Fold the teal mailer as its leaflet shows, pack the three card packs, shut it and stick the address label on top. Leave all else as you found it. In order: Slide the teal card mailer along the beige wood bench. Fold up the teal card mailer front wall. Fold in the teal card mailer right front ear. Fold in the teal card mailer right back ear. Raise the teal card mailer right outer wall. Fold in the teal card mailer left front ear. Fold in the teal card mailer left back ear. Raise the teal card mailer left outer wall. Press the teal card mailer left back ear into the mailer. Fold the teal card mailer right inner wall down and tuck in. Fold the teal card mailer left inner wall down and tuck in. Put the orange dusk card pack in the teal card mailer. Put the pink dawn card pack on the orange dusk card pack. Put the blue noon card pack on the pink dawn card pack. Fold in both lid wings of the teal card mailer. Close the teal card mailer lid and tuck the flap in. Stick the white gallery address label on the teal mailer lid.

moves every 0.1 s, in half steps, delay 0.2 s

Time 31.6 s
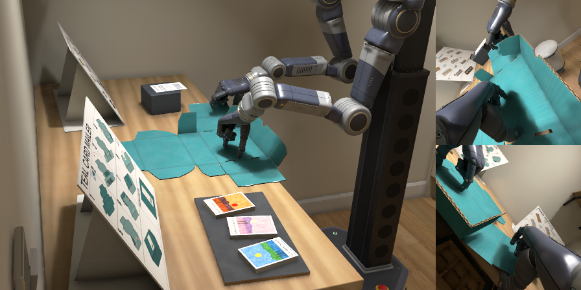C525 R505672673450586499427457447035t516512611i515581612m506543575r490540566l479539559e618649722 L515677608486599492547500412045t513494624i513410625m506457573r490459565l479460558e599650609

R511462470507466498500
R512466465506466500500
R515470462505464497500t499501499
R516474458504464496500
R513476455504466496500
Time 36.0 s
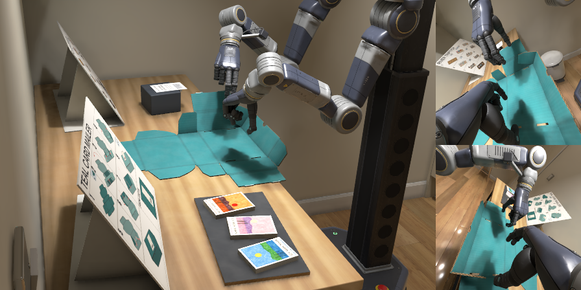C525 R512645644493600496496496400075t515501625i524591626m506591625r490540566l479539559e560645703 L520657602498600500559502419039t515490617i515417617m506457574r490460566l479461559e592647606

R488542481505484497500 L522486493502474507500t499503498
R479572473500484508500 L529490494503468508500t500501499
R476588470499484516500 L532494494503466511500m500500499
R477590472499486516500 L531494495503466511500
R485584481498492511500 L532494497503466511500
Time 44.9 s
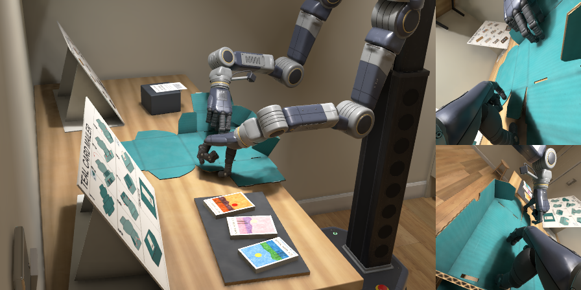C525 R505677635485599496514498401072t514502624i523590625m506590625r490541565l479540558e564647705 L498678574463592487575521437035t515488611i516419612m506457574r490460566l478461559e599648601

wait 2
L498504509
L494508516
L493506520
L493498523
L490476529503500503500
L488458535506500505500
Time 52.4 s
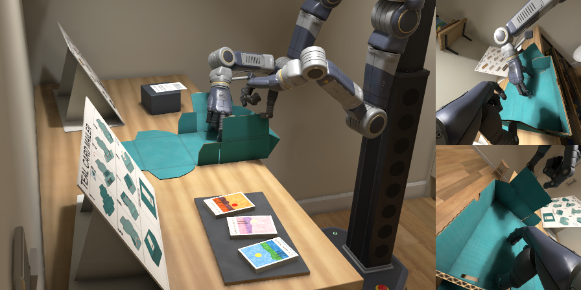C525 R505677635485599496514498401072t514502624i522590625m506590625r490541565l479540558e564647705 L527644602466594496571523434034t515487610i516419612m506457574r490460566l478461559e609653611

hold
hold
hold
Lt501502503i499497504
Lt503509509i499489510
Lt501516512i499482511
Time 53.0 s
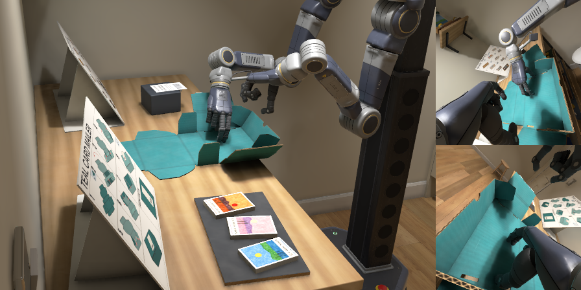C525 R505677635485599496514498401072t514502624i523590625m506590625r490541565l479540558e564647705 L528642601468595497572522434035t515488611i516418612m506457574r490460566l478461559e606652610

Lt501519509i501484507
Lt498515503
Lt499507500i501495500
Lt499503499
hold
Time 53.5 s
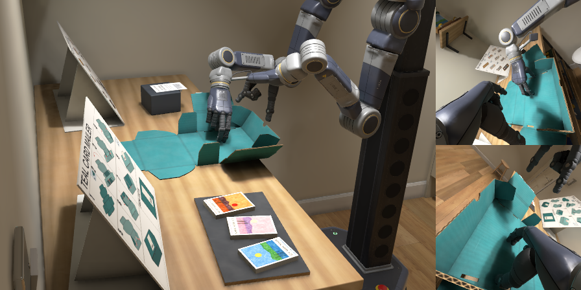C525 R505677635485599496514498401072t514502624i523590625m506590625r490541565l479540558e564647705 L528642601468595497572522434069t516510624i515397625m506457574r490460566l478461559e606652610

R503526505 L497500500499500501500t500495501i500504501
R503512505 L486502495493506502500t500486501i500511501
R504500504 L474504490486512501500t500486501i500512500
R507496498503508497500 L470504489483516501500
R511496494501516496500 L471502490483516501500t500492499i500509499
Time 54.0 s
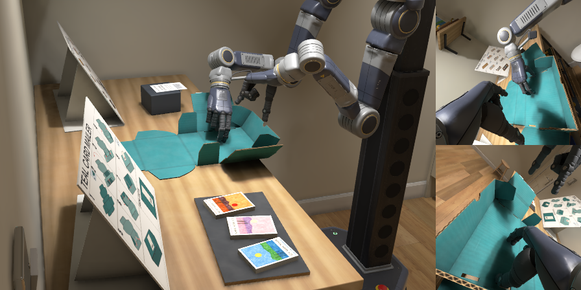C525 R505677635486599497514499401072t514503624i522591625m506590625r490541565l479540558e564647705 L525642600467594494570520431056t515502626i515405626m506457574r490460566l478461559e605652609

R514496491500518497500t500499500i501501500m500501500r500500501l500499501 L474502490483516501500t499489500i499513500
R509496490500518497500 L474502490483516501500t500488500i500514500
R509498490500518494500 L472504489483516501500t500489500i500513500
R507498490498518496500r500500501 L470506489483516501500t500490500i500505500
R509498490498518496500 L470504489483516501500t500492500i500504500
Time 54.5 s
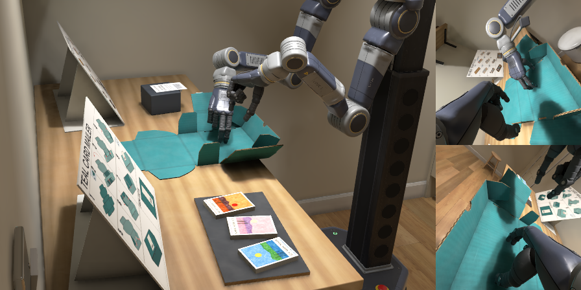C525 R507676633490599499499499400072t515503624i524590625m506591625r490540565l479539559e566648705 L517643596465592484558508419031t515486624i515423625m506457574r490460566l478461559e597649605

R511500491500518497500 L471504490482516502500t500499500i500504500
R509500490500518497500 L471506490482514502500t501490498i502516497m500500498r500500498l500500498
R509498490498518496500 L472508489485514502500t500497500i500503500m500499500r500500499l501500500
R508498491498518496500 L471520487486514501500t501486497i501510497m500500498r500500498l501500499
R508498491500518494500 L471528487487512502500t500503501i499493502m500500501r500500501l500500501
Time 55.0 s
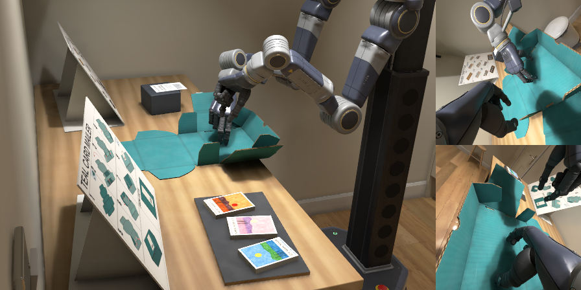C525 R510676629494600500481499402073t515503624i524590625m506591625r490540566l479539559e569649704 L507645593461589475545494411013t516475624i516437624m506457573r490460565l478461559e590645602

R509498490500518494500 L478532488492508500500t499504501i499494501l500500501
R509498490500516497500 L482534490494504500500
R511500491500516497500 L487532491496502502500
R508500491498516496500 L491532495499502501500t500501500
R505508494500510497500 L493530496
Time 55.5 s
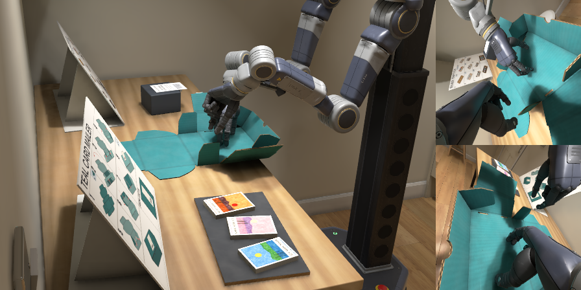C525 R512676626498600500465500406073t515503624i524591625m506591625r490540566l479539559e571649703 L500653589459586470537486408017t515475625i515431625m506456574r490460566l479461560e588644600

R503516500500504500500 L493530496
R503520503 L494530495
R502524504 L493530493
R502528504 L491530495
Rt501502500m501502501 L490530496
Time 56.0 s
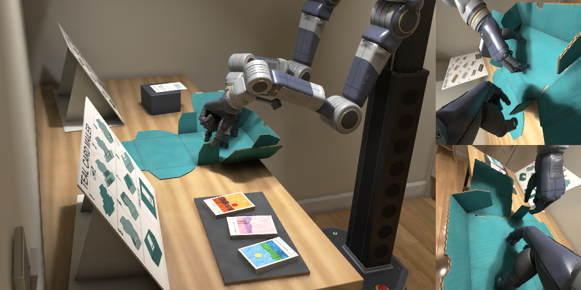C525 R513677625499600499459499409073t515502624i524591625m506590625r490540566l479539559e572650703 L498662587458586471537486408018t515476624i515431625m506456574r490460566l479461560e590645600

R503528508 L494518497
Rm501503501 L497504500
Rt500504501m500504502
R505528507
Rt500504501i499500501m500504502
Rt500505501m500505502
hold
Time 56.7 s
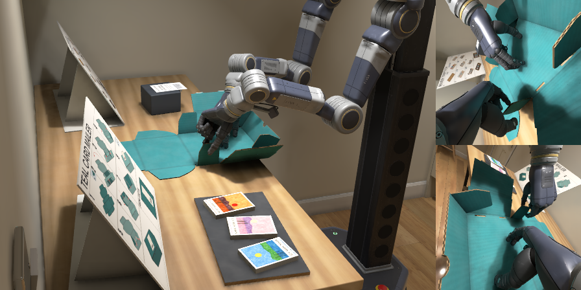C525 R512677625499600499459499409074t515501624i524591625m507589625r490540566l479539559e571650703 L497667586458586471537487408018t515476624i515431625m506456574r490460566l479461560e590645600

Ri500500499m500506501
Rt500506500
Rm499507501
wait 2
Rt500506501
Rm499507501
Rt500507501 L500500503t500495500i500504500
L499498507
Rm500508502 L498500509t500495500i500504500
Rt500507501 Lt500495500i500504500
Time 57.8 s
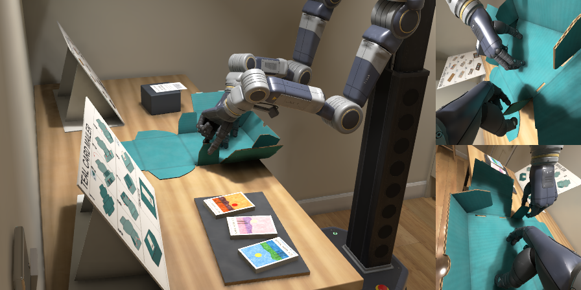C525 R513677625499600499459499409073t515502624i523591625m506590625r490540566l479539559e571650703 L497666587458586471537487408015t515474624i515432625m506456574r490460566l479461560e590645600

Lt500496500i500504500
Lt500496500i500504500
Rm500508501 Lt500496500i500504500
Lt500496500i500505500
Rt500507500m500509501 L499500499t500495500i501505500
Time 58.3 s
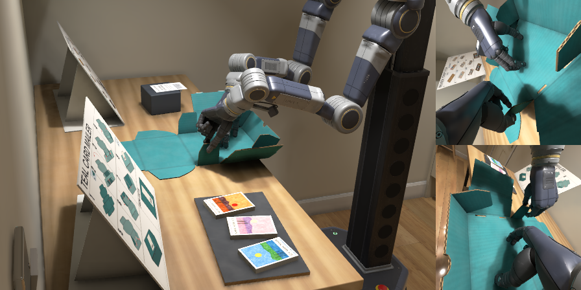C525 R513677625499600499459499409073t515502625i523591625m506590625r490540566l479539559e572650703 L496666588458586471537486408005t515467624i516438625m506456574r490460566l479461560e590645601

Lt500495500i501505500
Lt500495500i501505500
Rm499509501 Lt499495500i500505500
Lt500498500i500503500
Lt501487495i502512495m500500499r500500499l500500499
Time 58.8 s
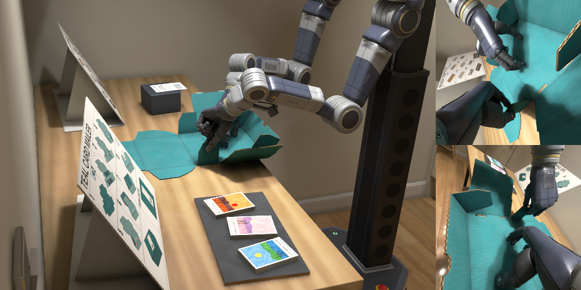C525 R513677625499600499459499409073t515503624i523591625m506590625r490540566l479539559e572650703 L496666588458586471537486408000t515461625i516445626m506456574r490460566l479461560e590645601

Rt500507501 L506498503t503475488i505523488m500500497r500500497l500500497
L519490506t504467483i506530483l501500497
L529486510t504469484m500500497r500500497
L533488511i506530483m500500497r500500497l501499498
L536490511m500500497l501500498
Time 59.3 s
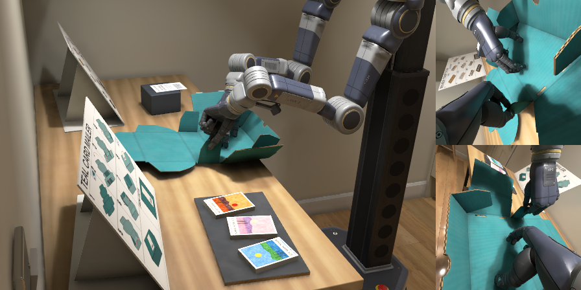C525 R512677625499600499459499409074t515502624i523591625m506592625r490540566l479539559e572650703 L499665589458586471537487408000t515458624i516446625m506456571r490460563l479461557e591646601

L537492512m500500497r500500497l500500498
Rt499510500m499504501 L538496515m500500497r500500497l500500498
Rt498511500m499501501 L536500516
Rm499499501 L536506516m500500497r500499498l500499498
Rm499497501 L536512516500500497500
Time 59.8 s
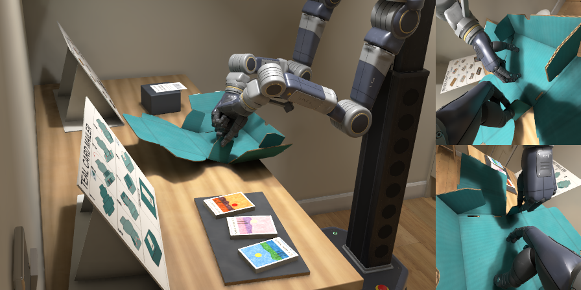C525 R513677624499600499459499409078t516501624i523591625m507597625r490540566l479539559e572650703 L507664591457585470537487408000t515458624i516446625m506456567r490460559l479460554e598649604

Rt497510500m499496501 L535522515
Rm499495501 L533530514m500499498r499499499l500499499
Rt497507501m499493501 L532540512
Rt497505501m499492501 L529548510
Rm499491501 L521548503r500499499
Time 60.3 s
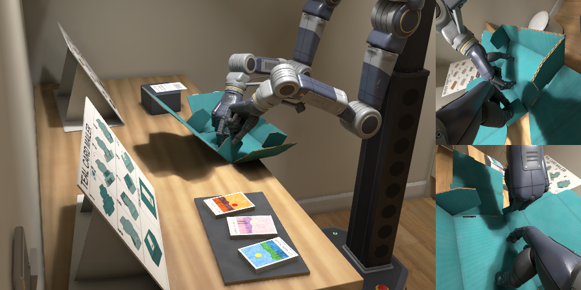C525 R513677625499600499459499409073t515507624i523591625m506598625r490540566l479539559e571649703 L516665594456584469538487408000t513457623i516445626m506455563r490459557l478459552e606652608

Rt498502500m499491500 L510540498
Rt498500501m500491500
Rt498499501
Rt498498501m500494500
R499508507t498490500i500506501m500504500
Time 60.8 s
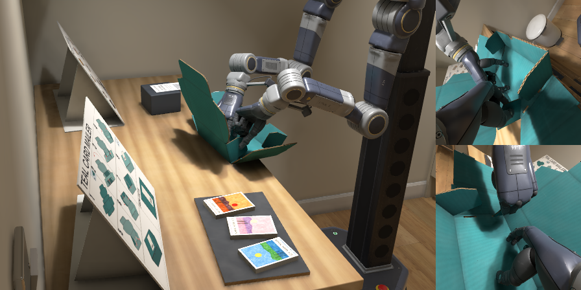C525 R513676625499600499458499409066t515509625i523591625m505589626r490540566l479539559e571649703 L520668597456585470537487408000t516456623i516444626m506455563r490458556l478459551e612653610

R499464507t498482498i500511500m501512500
R497420503t500483498i500509500m501513500
R497396500t502492499
R500404508499504501500
R501420523496516502500
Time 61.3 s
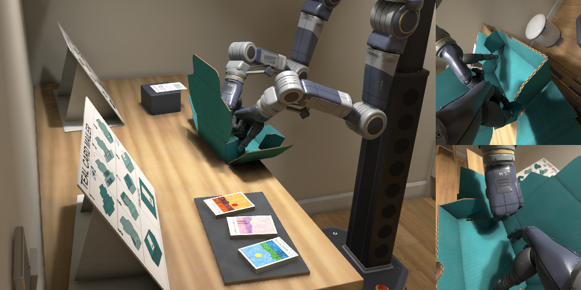C525 R513665626500600500459500409095t513491624i524602625m506600626r490540566l479539559e569649701 L519670596457585470537487408000t517456623i516445626m506455563r490458556l478459551e611653610

R502446534493524505500
R502472542493530505500
R503490545493534505500
R503494545493534507500
R503494545493534507500
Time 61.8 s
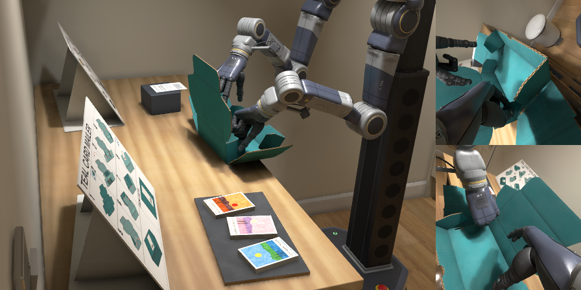C525 R513649634496600495441494419095t515491624i524602625m506602626r490540566l479539559e568648701 L519670596457585470537487408000t517456623i516445626m506455563r490458556l478459551e611653610

R501494544492534506500
R501494544492534506500
R503494545493534507500
R503494545493534507500
R502492542493534507500
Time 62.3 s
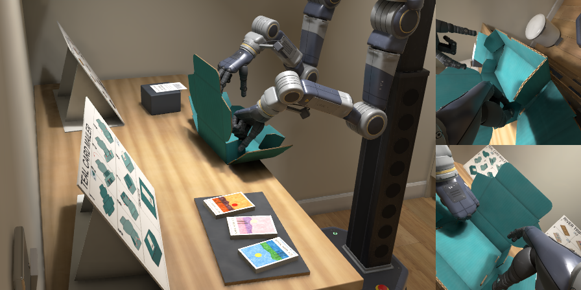C525 R513647646487599490419483444095t515491624i524602625m506602626r490540566l479539559e579652708 L519670596457585470537487408000t517456623i516445626m506455563r490458556l478459551e611653610

R502492542492536506500
R502494542492536506500
R503494545493534507500
R501494547493534507500
R503508556493528505500
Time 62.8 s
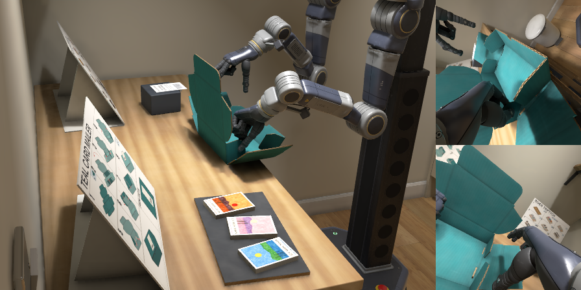C525 R513645659476596489406474476095t515491624i524602625m506602626r490540566l479539559e588654714 L519670596457585470537487408000t517456623i516445626m506455563r490458556l478459551e611653610

R507528576497520503500
R508542590499512501500
R508550590
R508540566
R505518531
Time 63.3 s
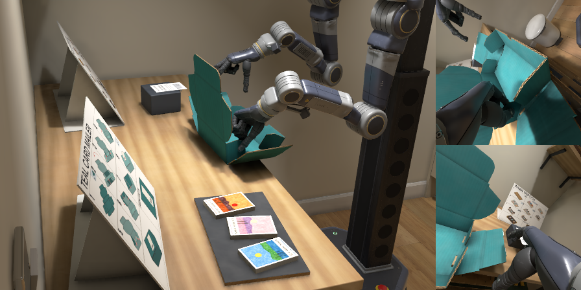C525 R514651679471595490405470496095t515491624i524602625m506602626r490540566l479539559e604653725 L519670596457585470537487408000t517456623i516445626m506455563r490458556l478459551e611653610

hold
hold
hold
hold
hold
